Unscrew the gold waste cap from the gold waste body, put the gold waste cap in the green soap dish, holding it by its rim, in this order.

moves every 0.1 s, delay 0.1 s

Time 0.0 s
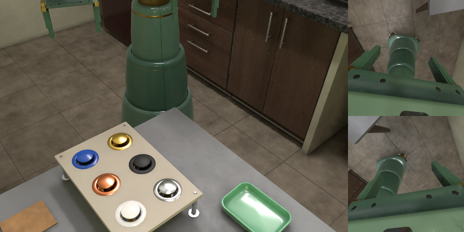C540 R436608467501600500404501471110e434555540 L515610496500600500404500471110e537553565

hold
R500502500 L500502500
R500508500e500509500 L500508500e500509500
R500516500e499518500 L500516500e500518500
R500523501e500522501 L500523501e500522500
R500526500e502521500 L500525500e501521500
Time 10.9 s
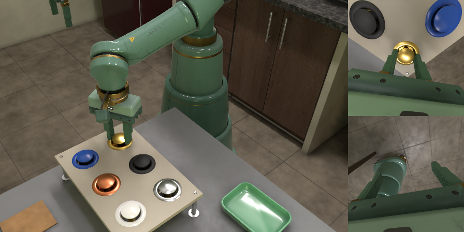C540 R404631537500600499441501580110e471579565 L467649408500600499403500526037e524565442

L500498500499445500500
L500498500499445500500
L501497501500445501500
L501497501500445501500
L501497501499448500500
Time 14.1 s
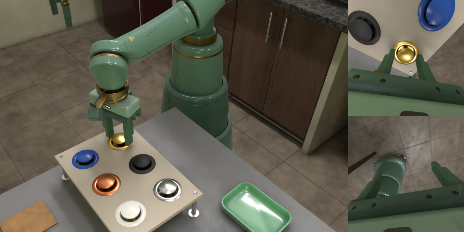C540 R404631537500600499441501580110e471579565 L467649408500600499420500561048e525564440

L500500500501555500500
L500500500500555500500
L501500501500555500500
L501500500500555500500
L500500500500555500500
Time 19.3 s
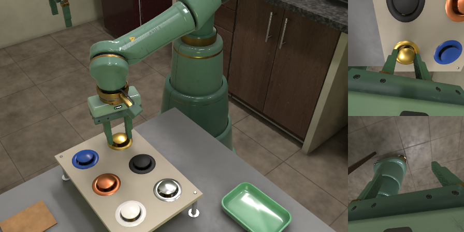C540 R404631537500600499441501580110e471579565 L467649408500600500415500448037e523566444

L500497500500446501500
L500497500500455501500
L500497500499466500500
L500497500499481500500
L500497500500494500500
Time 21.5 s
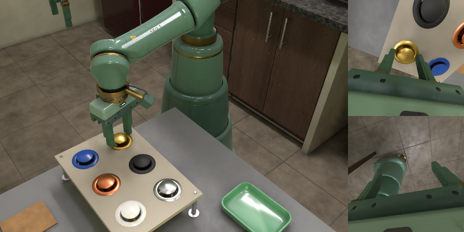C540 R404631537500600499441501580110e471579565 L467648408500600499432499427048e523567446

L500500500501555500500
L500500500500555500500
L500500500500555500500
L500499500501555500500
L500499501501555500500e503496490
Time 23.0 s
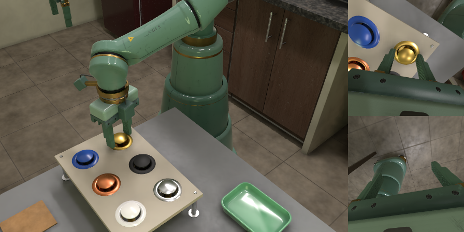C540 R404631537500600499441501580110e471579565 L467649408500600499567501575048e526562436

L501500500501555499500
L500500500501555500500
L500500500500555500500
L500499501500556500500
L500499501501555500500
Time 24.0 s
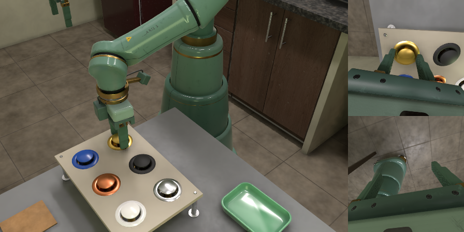C540 R404631537500600499441501580110e471579565 L467649408500600499543499410048e525559433

hold
hold
hold
L500499501500499500485
L500499501500496500500
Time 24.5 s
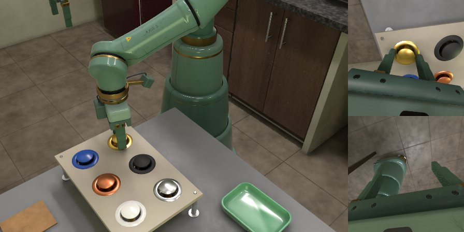C540 R404631537500600499441501580110e471579565 L467649408500600499534499406037e525559432

L501500500500487500500
L501500500500475500500
L500500500500461500495
L500500500500451501500
L500500500500446501500e502501500
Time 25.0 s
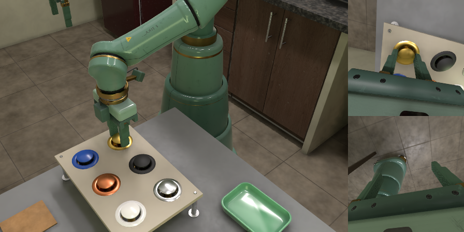C540 R404631537500600499441501580110e471579565 L467649408500600500572500431037e525559433

L500499500500445500500
L500499501500445500500
L500499501499445500500
L500499501500445500500
L500499501500445501500
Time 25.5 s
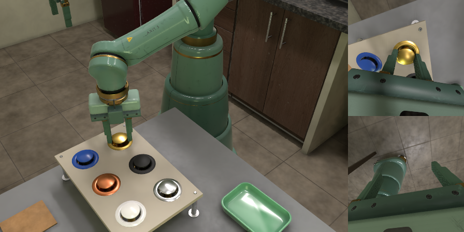C540 R404631537500600499441501580110e471579565 L467649408500600499596500527037e526560434

L500499501500445501500
L500499500500445500500
L500499500499445500500
L500499500499445500500
L500499500499445501500
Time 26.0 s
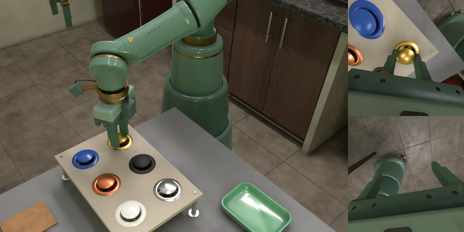C540 R404631537500600499441501580110e470579565 L467649408500600500526500597037e525562437

L500499500499445501500
L500499500500445500500
L500499500500445500500e498501503
L500499500499445500500
L500499500499444500500
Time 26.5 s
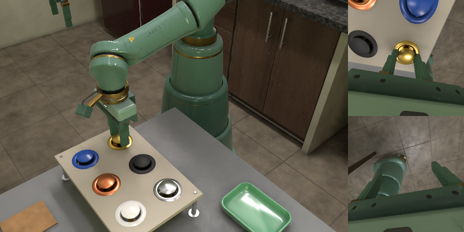C540 R404631537500600499441501580110e470579565 L467649408500600500430500571037e525564439

L500499500499445500500
L500499500499446500500
L500499500499445500500
L500498500500445500500
L500498500500445501500
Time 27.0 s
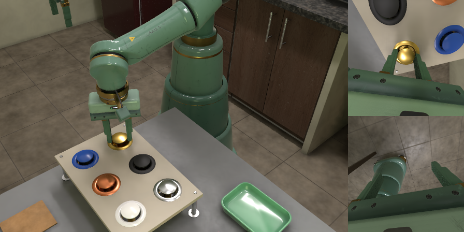C540 R404631537500600499441501580110e471579565 L467649408500600500403500476037e524565443

L500498500499445501500e500502505
L500497500499444500500
L500497500499446500500
L500497500499455501500
L500497500499466501500
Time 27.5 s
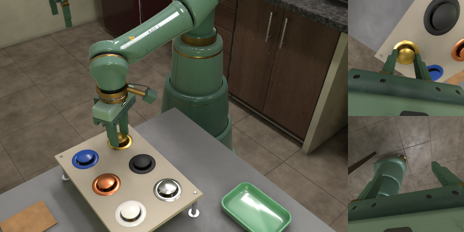C540 R404631537500600499441501580110e471579565 L467649408500600500469500405037e522566446

L500497500500481500500
hold
hold
L500499500500500500500
hold
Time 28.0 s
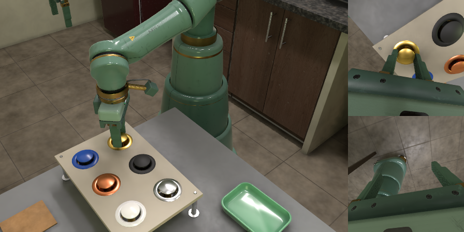C540 R404631537500600499441501580110e471579565 L467649408500600500492500400037e521566448

hold
hold
L500500500
hold
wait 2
L500499500500502500511
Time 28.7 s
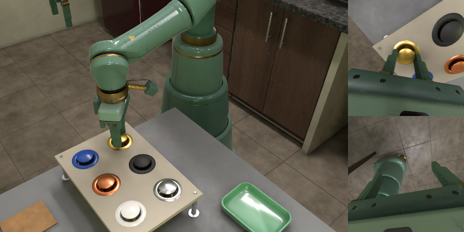C540 R404631537500600499441501580110e471579565 L467649408500600500493500400037e521566448

L500498500500513500500
L500497500500526500500
L501499501500540500500
L501500501500550500500
L501500500500555500500
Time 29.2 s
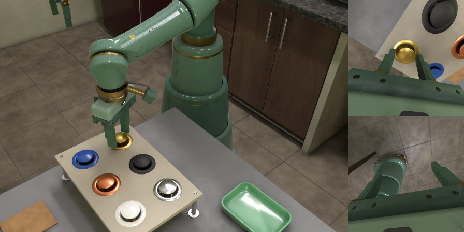C540 R404631537500600499441501580110e471579565 L467648408500600499448499414048e522566447

L500500500501555500500
L500500500501555500500
L501500500500555500500
L500500500500555500500
L500500500500555499500
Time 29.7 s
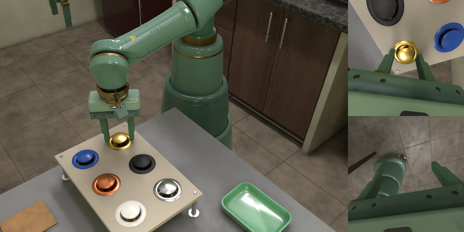C540 R404631537500600499441501580110e471579565 L467648408499600499400499501048e524566443

L500499500501555499500e502495490
L501500500501555500500
L501500500501555500500
L500500500500555500500
L500500500500555500500
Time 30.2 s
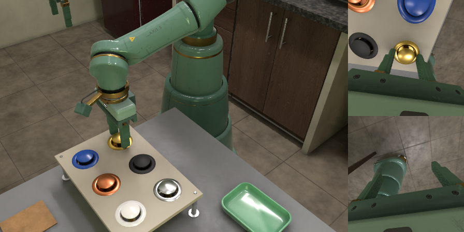C540 R404631537500600499441501580110e471579565 L467649408500600500450500587048e525564439

L500500501500554500500
L500500500500554499500
L500499500500555499500
L500499500501555500500
L501500500501556500500
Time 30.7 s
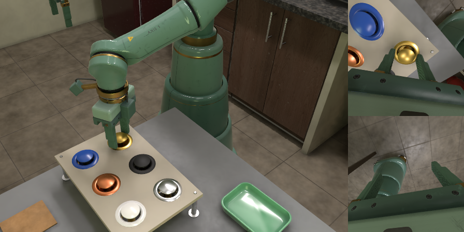C540 R404631537500600499441501580110e471579565 L467649408500600499548501587048e526562437

L501500500500556500500
L500500500500555500500
L500500500500555500500
L500500500500555500500
L500500500500555500500
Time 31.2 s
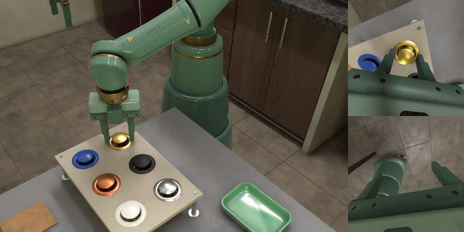C540 R404631537500600499441501580110e471579565 L467649408500600499600500502048e526561434

L501500500501555500500
L501500500501555500500
L500500500500553500500
L500500500500545500500
L500500501500533500500
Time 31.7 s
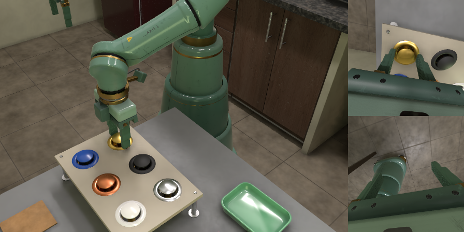C540 R404631537500600499441501580110e471579565 L467649408500600500549500413048e525559433

L500499500500518500500
L500499500
hold
hold
L500500501500499500485
L500500501500496500500
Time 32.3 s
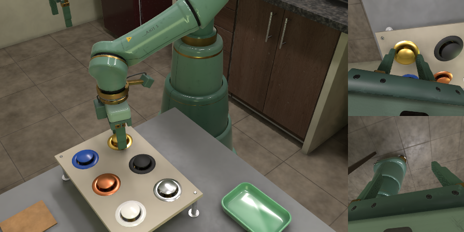C540 R404631537500600499441501580110e471579565 L467649408500600500535500406048e525559432

L501500500500487500500
L501500500500476500500
L501500500500461500500
L501500500500450500495e500500501
L501500500499446500500
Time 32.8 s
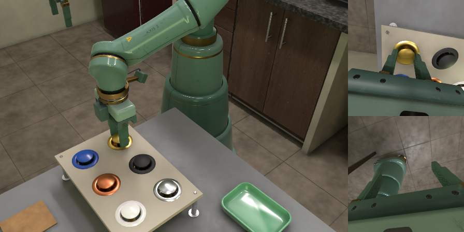C540 R404631537500600499441501580110e471579565 L467649408500600500566500425037e526559433

L501500500499445500500
L501500500500445500500
L501500500500445500500
L501500500500445500500
L501500500500444500500
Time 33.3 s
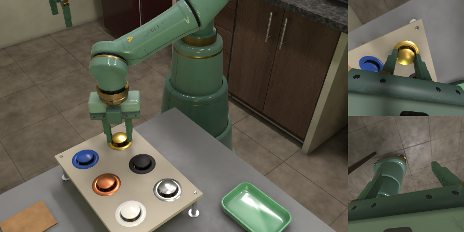C540 R404631537500600499441501580110e471579565 L467649408500600500599500517037e526560434

L501499500499445500500
L501499500499445500500
L500500500500445500500
L500500500500444501500
L500500500499444501500
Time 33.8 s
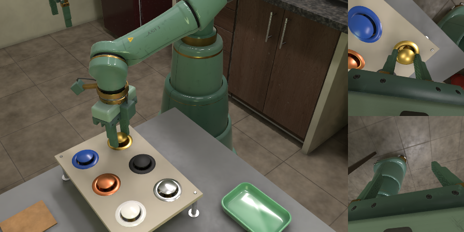C540 R404631537500600499441501580110e471579565 L467649408500600500536500593037e525562437

L500499500499445500500
L500499500499445500500e500501503
L500499500499446500500
L500499500499445500500
L500499500499445500500
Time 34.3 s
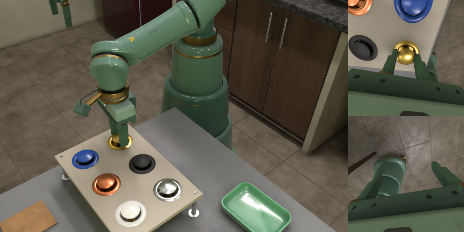C540 R404631537500600499441501580110e471579565 L467649408500600500437500578037e525563439

L500499500499444500500
L500499500500445500500
L500499500500445500500
L500498500499445500500
L500498500499445500500
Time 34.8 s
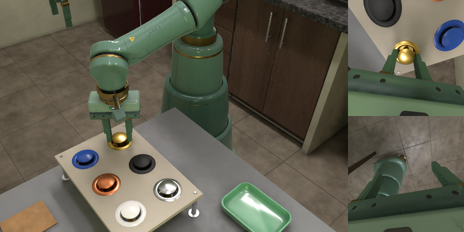C540 R404631537500600499441501580110e471579565 L467649408500600500401500485037e523565443

L500498500500445500500
L500497500500445501500e499502505
L500497500499447501500
L500497500499456500500
L500497500499467500500
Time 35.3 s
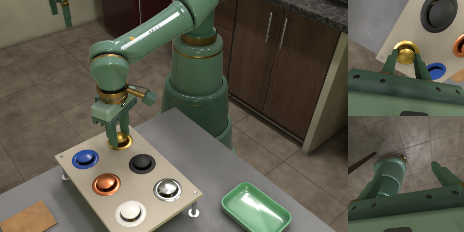C540 R404631537500600499441501580110e471579565 L467649408500600500462500408037e522566447

L500497500499481500500
hold
hold
L501499501500500500500
hold
hold
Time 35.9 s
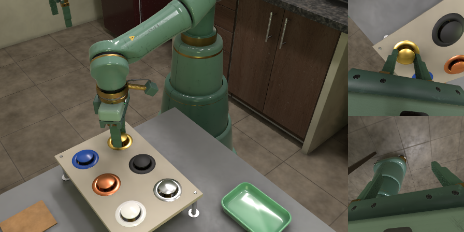C540 R404631537500600499441500580110e471579565 L467649408500600500493500400037e521566448

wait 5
L500499500500502500511
L500498500500512500500
L500497500500525500500
L500498500500539500500
L500500500500550500500
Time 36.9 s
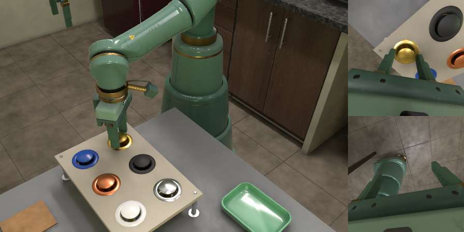C540 R404631537500600499441501580110e471579565 L467648408500600500474500403048e521566447

L501500500500554500500
L501500500501555500500
L500500501501555500500
L500500500500555500500
L500500500500554500500
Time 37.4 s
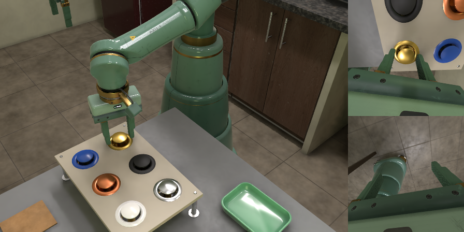C540 R404631537500600499441501580110e471579565 L467648408500600499405500470048e524566444

L500499500501555499500
L500499500501556499500e502495490
L500500500500555500500
L501500500500554500500
L500500501501555500500
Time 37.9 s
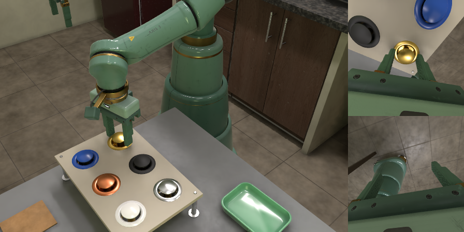C540 R404631537500600499441501580110e471579565 L467648408500600499425501566048e525564440

L500500500501555500500
L500500500500555500500
L501500500500555500500
L501500500500555499500
L500500500500555500500
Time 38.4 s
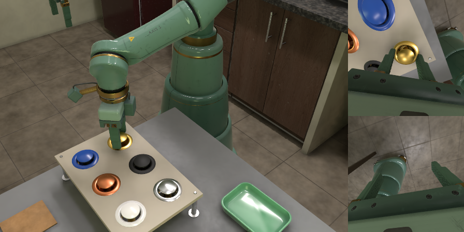C540 R404631537500600499441501580110e471579565 L467649408500600500519501598048e526562437

L500500500501555500500
L501500500500554500500
L501500500500555500500
L500500500500555500500
L499499500500555500500
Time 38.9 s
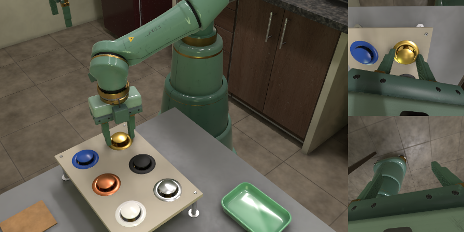C540 R404631537500600499441501580110e471579565 L467649408500600500594500534048e526561435

L500500501500555499500
L501500501500555499500
L501500500501555500500
L500500499501553500500
L500500500500544500500
